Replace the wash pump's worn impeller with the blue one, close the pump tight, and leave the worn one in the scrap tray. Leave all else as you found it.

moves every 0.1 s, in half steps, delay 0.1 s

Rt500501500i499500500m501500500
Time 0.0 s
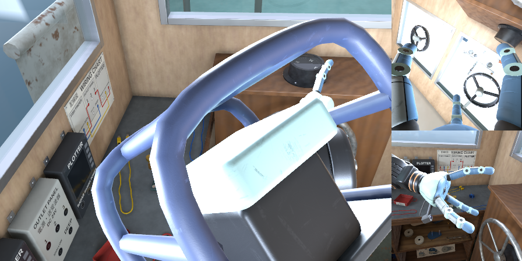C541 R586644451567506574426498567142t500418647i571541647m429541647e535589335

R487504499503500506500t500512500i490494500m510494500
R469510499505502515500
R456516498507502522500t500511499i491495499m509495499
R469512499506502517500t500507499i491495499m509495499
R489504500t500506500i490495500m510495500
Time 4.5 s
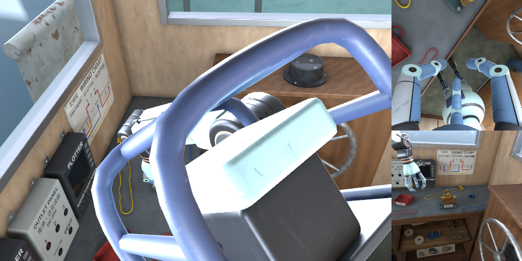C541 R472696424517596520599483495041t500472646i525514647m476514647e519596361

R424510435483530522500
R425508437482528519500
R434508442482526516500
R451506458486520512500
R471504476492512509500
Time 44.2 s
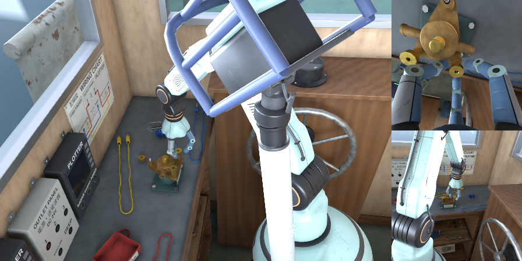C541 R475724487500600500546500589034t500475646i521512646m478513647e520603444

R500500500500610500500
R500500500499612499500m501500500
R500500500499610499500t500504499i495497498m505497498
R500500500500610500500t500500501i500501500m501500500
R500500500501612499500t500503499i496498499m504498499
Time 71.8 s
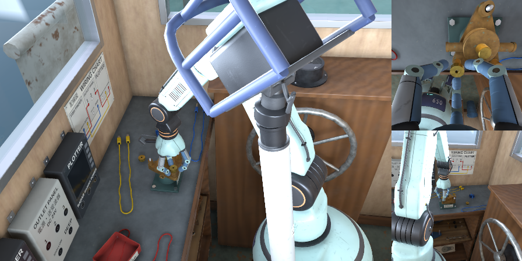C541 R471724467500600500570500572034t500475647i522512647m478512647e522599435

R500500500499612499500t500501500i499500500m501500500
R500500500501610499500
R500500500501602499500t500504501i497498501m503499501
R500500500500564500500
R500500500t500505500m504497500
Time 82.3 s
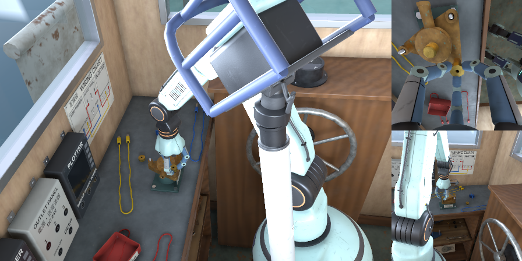C541 R471724466500600500571500430021t500482646i517509646m485509646e522599435

Rt500504498i494497497m506499497
R501500501500508500500t500501500i499500500m500499500
R501500501500544500500t500498500i502501500m498501500
R500500500501582499500t500496500i504502500m497502500
R501500499501600499500t500494500i505503500m494504500
R500500500499602499500t500494500
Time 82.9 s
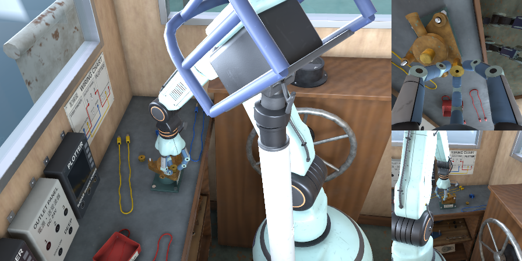C541 R471724467500600500546500411026t500479647i519510646m483510647e522599435

R500500500499602499500t500497500i502502500m496502500
R500500500500604500500
R500500500500604500500
R500500500499604499500
R499500501499606499500
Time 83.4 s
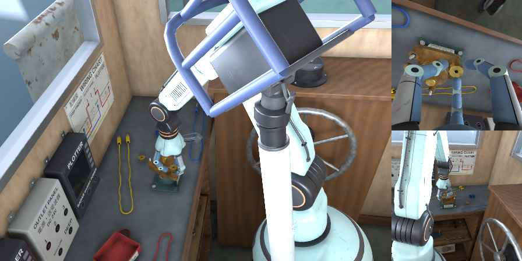C541 R471724466500600500453500411036t500474647i522513646m478513647e522599435

R500500500501604499500t500501500m501499500
R500500500501602499500t500505498i495497498m505497498
R500500500499602499500t500501500i499500500m500499500
R500500500499602499500t500503499i496498499m504498499
R500500500500596500500t500503501i498499501m502499501
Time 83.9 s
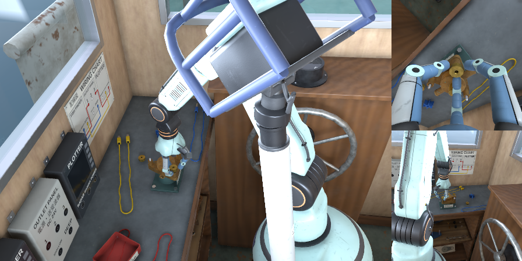C541 R471724467500600500401500489030t500477646i520512646m480511646e522599435

R500500500500560500500
Rt500503501i498498501m503498501
R500500500500500500500t500504500i496498500m504498500
R500500500500490500500t500501500i499499500m501499500
R500500500500456500500t500504498i496498498m505497497
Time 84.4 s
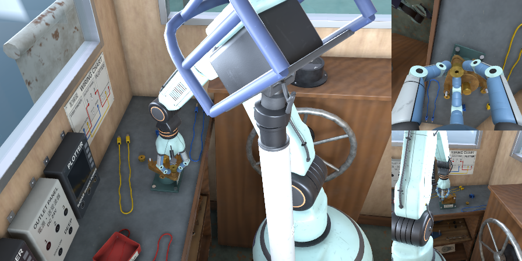C541 R471724467500600500406500534024t500480647i517510647m483510647e522599435

R500500500500418500500t500506497i493496496m508496496
R500500500501400501500i494496497
R499500499500398503500t500506497i494496497m509497496
R499498499499398501500t500507497i493495496m510496495
R499498499500398500500t500508497i492495496m511496495
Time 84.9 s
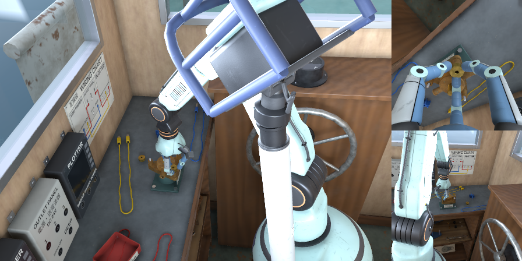C541 R472724467500600500406500465022t500481646i516509646m483509646e522599435

R499500499501396501500t500508496
R499498499501396501500
R499498499500396500500
R499498499500396500500
R499498499500396500500
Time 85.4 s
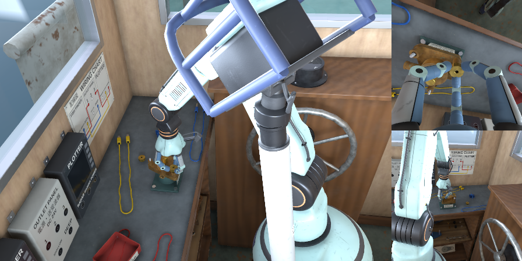C541 R471724467500600500475500403021t500481646i516509646m484508646e522599435

R500498500500398503500
R500500500500396503500
R501500499500404500500
R500496497500440500500
R500494500
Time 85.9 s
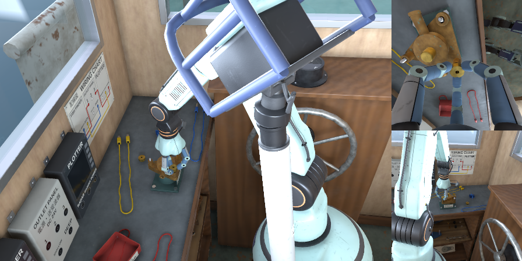C541 R471723467500600500565500424021t500481646i517508646m484510646e522599435

R500494500
Rt500506498i492497497m507495496
hold
hold
R501484499500510500500
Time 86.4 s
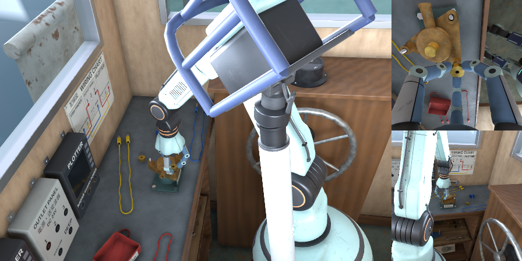C541 R471723467500600500571500430021t500481646i517509646m484509646e523598435

R500468500500520500500
R495462512500526500500
R488466527500534500500i491497496m508494496
R478480553499544499500t500507497i490496495m509494495
R468494576499550499500
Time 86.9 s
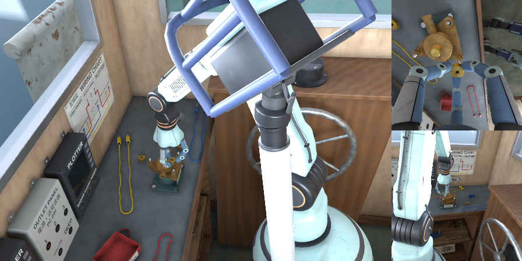C541 R470715469500600500556500417021t500482646i516509646m484509646e525597433

R461500589500554500500m510494495
R461502592500556500500i491496496
R461502592501556499500
R460504594501558499500
R461514592501562501500
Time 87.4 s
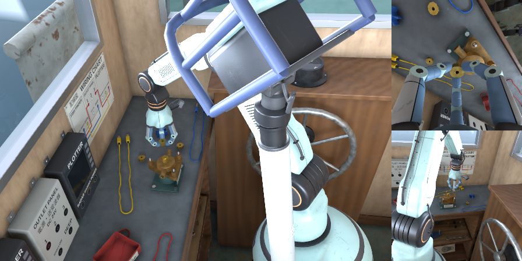C541 R461715493500600499509499400021t500482646i516509646m483509646e516606446

R465530585501568501500
R473556565500572500500
R482578543501572499500
R491592522501566499500
R497592506501556501500
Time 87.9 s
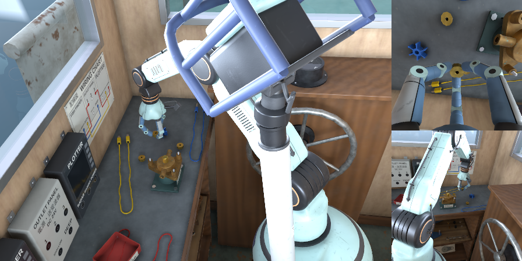C541 R453726512501600499448500415021t500482646i516509646m483509646e506621460

R500574500501544501500
R501552499501530501500
R501538499500522500500
R501528499500516500500t500506498i494496498m508496497
R500514500t500502499i498499499m503499499
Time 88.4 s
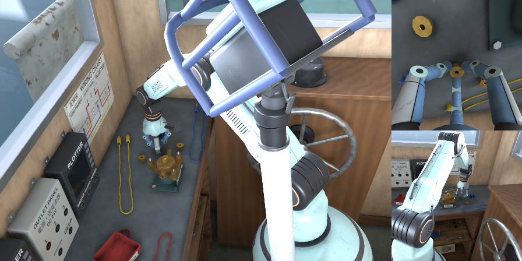C541 R452744513500600500420500440021t500482646i516509646m483509646e501630464

Rt500499500i501501500m499500500
Rt500496500i502502500m497501500
Rt500495500i504503500m496502500
Rt500491500i508504500m493504500
Rt500493500i506503500
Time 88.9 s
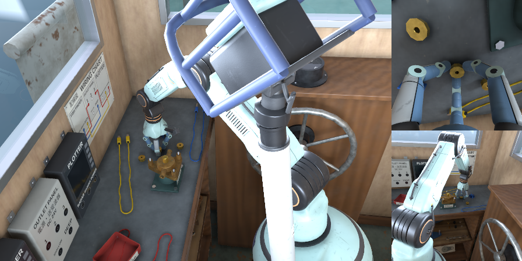C541 R452746513500600500418500443027t500478646i518511646m481510646e500630465

hold
R500498500
R500484500500498500500i501500501
R500466500500496500500t500504501i498499501m503499501
R500446500500494500500t500505499i493496498m508496498
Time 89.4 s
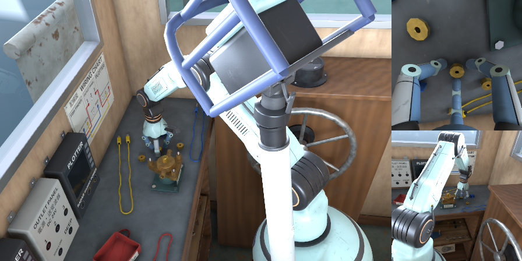C541 R452745513500600500418500442041t500471646i524514646m475514646e501630464

R500432500500492500500t500503500i497499500m503499500
R500414497500490500500t500508497i489493495m511494495
R504404490500490500500t500500501i502501501m498501501
R511414464500488500500
R520432437499486499500
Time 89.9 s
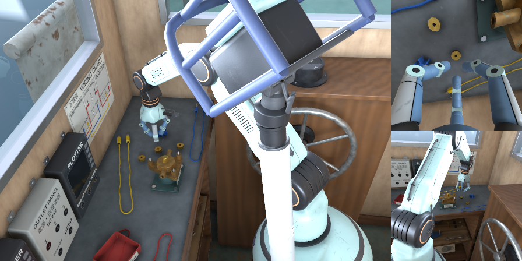C541 R453725512499600500423500436023t500479645i516509644m484509644e506620459

R526458418499486499500
R531480407500488500500t500499500
R534494404500488500500
R533500405499490499500
R524508427499492499500
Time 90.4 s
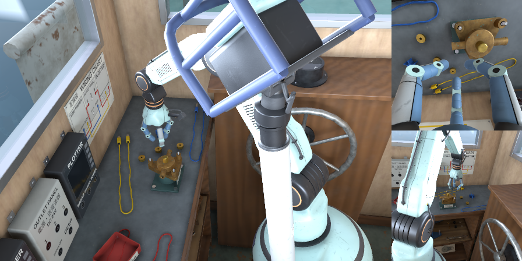C541 R460715490499600501431500427034t500475647i522512646m478512647e516605444

R516516450499492499500
R507526474499494499500
R502532491499496499500
R500532500
R499526501500498500500t500506500i495497500m505497500
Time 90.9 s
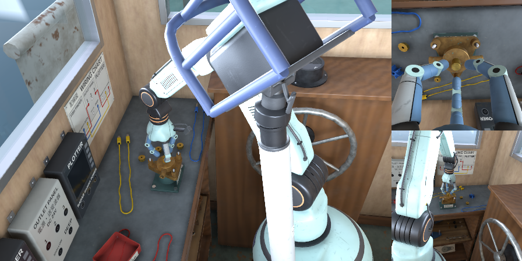C541 R464720478500600500436500423034t500475647i522512646m478512647e518602440

R500516500t500512500i490494500m510494500
R500504500500498500500t500512500i490494500m511494500
Rt500503499i497498499m504498499
R500500500t500509494i489494493m512494492
Rt500519488i478488484m522487483
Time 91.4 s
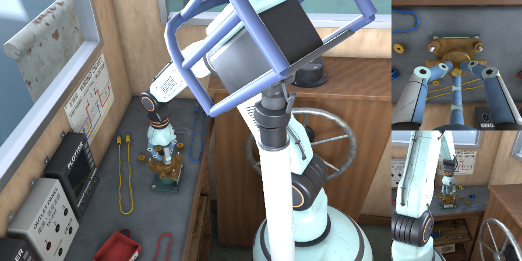C541 R464723478500600500437500422017t500483648i514508647m486508648e516603441

Rt500525484i473484478m529483476
R500498500t500523486i474485480m527483479
hold
hold
R500482500m526483479
R500464500
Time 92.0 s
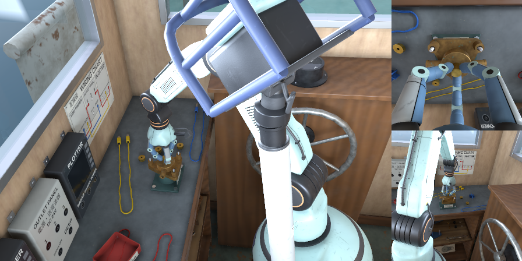C541 R464724478500600500437500422013t500485645i512507644m488508645e516604441

R500452500
R501444499
R500442494
R498448485
R493464458
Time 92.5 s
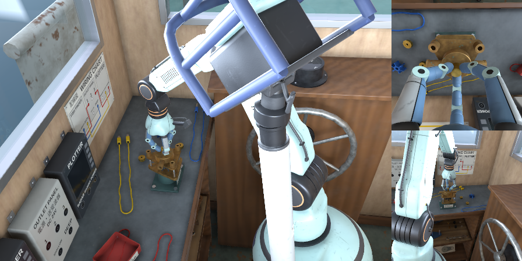C541 R464711477500600500437500422013t500485645i512507644m488508645e521600437

R490480428
R488492407
R489498400
R489508400
R489522406
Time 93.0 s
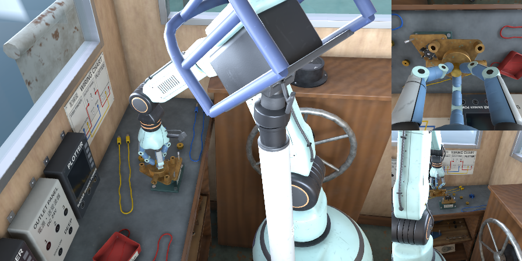C541 R461709456500600501437501422013t500485645i512507644m487508645e525596429

R491548424
R495572449
R498586476i476484481m526482479
R498588493
R500570500
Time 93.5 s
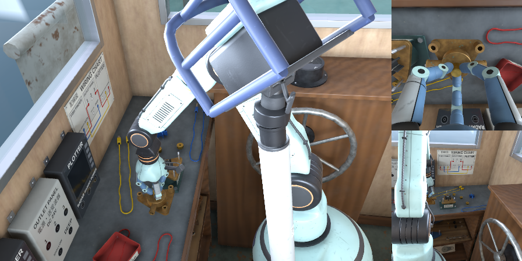C541 R458727441500600500437500422013t500485645i512507644m487507645e517599428

R503550500
R503534500
R501522501
R501510501
hold
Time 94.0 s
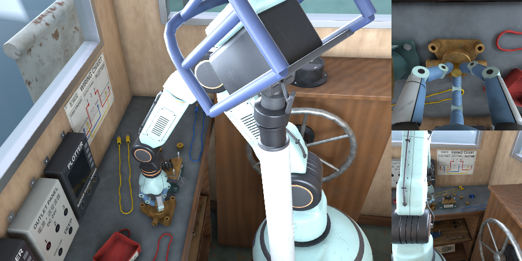C541 R458739441500600500437500422013t500485645i512507644m487507645e507605430

hold
R500502500t500512494i487492492m514490491
Rt500501500i499500500m501500500
R500500500500498500500t500498500i502501500m498501500
R500498500t500496500i503502500m497502500
R500486500500496500500t500492500i507504500m493504500
R500468500500494500500t500497500i503501500m497501500
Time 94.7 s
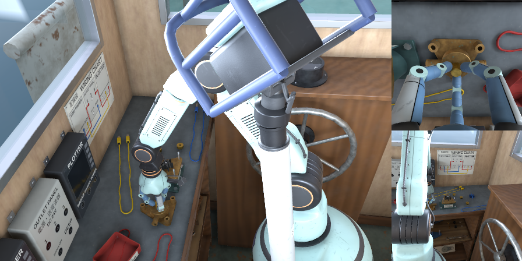C541 R459738441500600500438500421020t500481646i515509645m485509645e507605430

R500450500500490500500t500493501i508504502m492504501
R500438500500484500500t500495501
R500426508500480500500t500495501i506504501m495503501
R502422524500476500500t500497500
R506438552499472499500
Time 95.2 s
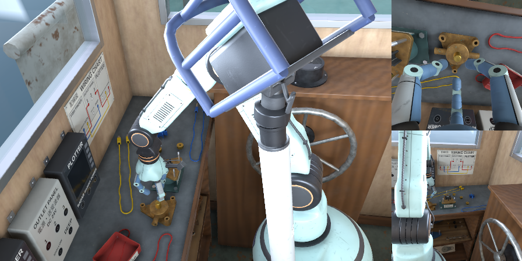C541 R459722443499600500450500414038t500473647i523513646m476513646e517599428

R510462580499472499500m499501500
R511480597500472500500
R511492600501474501500
R513500596501476501500
R512502590503478500500
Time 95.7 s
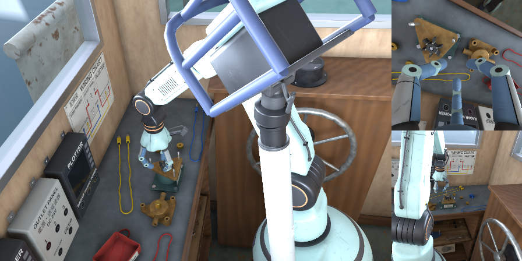C541 R462714465500600499473499404041t500472646i524514646m475514647e522598432

R509504568501484499500
R506508541501488499500
R502506518
hold
hold
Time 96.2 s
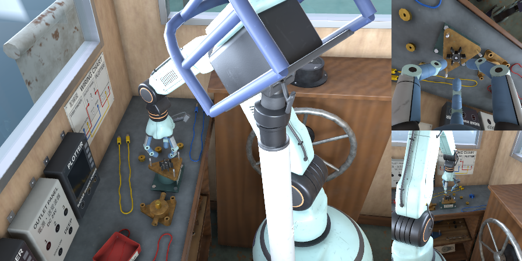C541 R464716478500600500484500401041t500472646i524514646m475514647e520601438

R500520500
R500540500
R500548500
R500548500
R500542500t500503499i496497499m505497499
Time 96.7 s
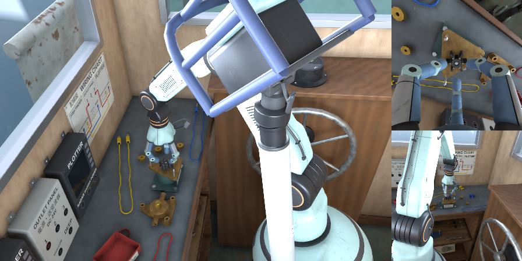C541 R464724478501600500484500401041t500472646i524514646m475514647e516603441

R500532500t500504500i497498500m504498500
R500518500t500511500i491494500m510494500
Rt500510501i491495501m509494501
Rt500511500i491495500m509495500
Rt500503499i496498498m505497498
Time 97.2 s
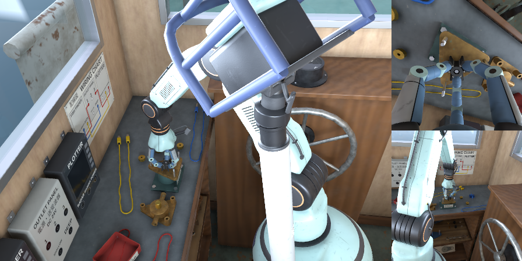C541 R464730478500600500484500401021t500482647i516509647m484509647e513606443

Rt500505497i493496496m508496495
Rt500508495i489494493m511493493
R501500499500498500500i490495495m510494494
Rt500509496i489495495m510494494
R500500500t500507498i492496497m508495496
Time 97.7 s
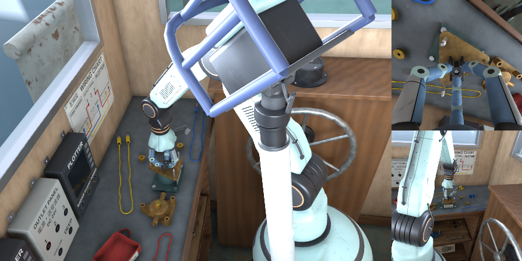C541 R464730478500600500485500401016t500484646i514508645m486508646e513606443

hold
hold
Rt500507497
R500498500
R500484500
R500466500
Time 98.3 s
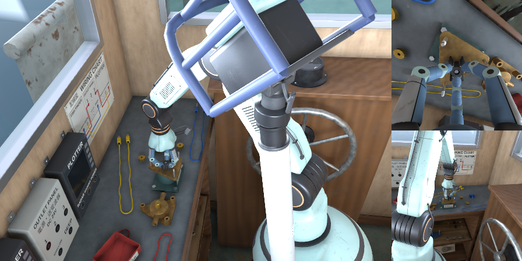C541 R464729478500600500485500401016t500484646i514508646m486508646e513606443

R500450500500502500500
R497444494500504500500
R489450476500506500500
R480464451500508500500
R469478425500510500500
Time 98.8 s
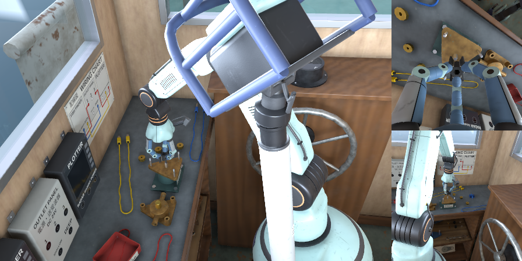C541 R463717476500600500482500402016t500484646i514508646m486508646e519601438

R461492407499512499500
R457500398499512499500t500507496i491495495m509495495
R457502398499512501500t500508496i490494495m510494495
R457500398499512501500t500509495i489493494m512493494
R459500400497512500500t500510495i488493493
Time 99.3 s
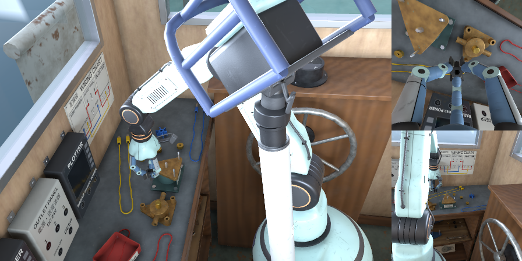C541 R452715452500600501472501404016t500484646i514508646m486508646e517600430

R459500400497512500500
R459500400499512499500m512492494
R457500398500510500500
R459502400499510501500
R459508400497512500500
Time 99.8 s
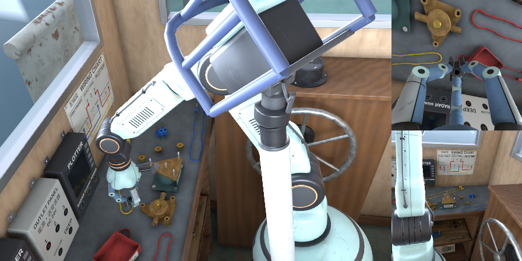C541 R441715425500600501462501408016t500484646i514508646m486508646e511602422

R459518405497514500500
R467544424500514500500
R478566444500514500500
R487564469499510501500
R495548490499506501500
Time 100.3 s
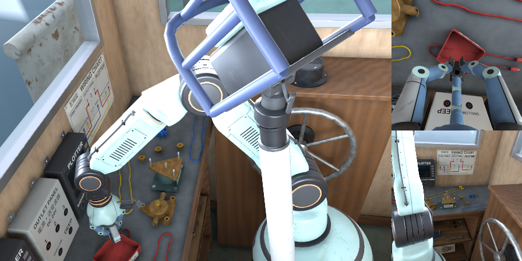C541 R431724402501600501450501413015t500484646i514508646m486508646e499609413

R500526500
Rt500506498i493496497m508495496
R501500501
Rt500506497
hold
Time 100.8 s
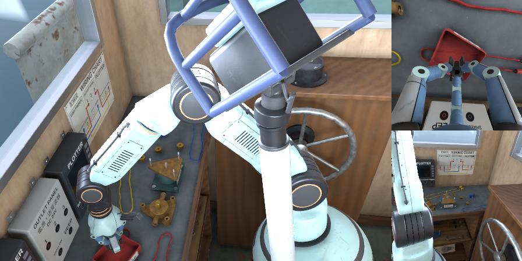C541 R431730401500600500448500415016t500484646i514508646m486508646e496612413

hold
R496518502
R493538505
R493552505
R494552503
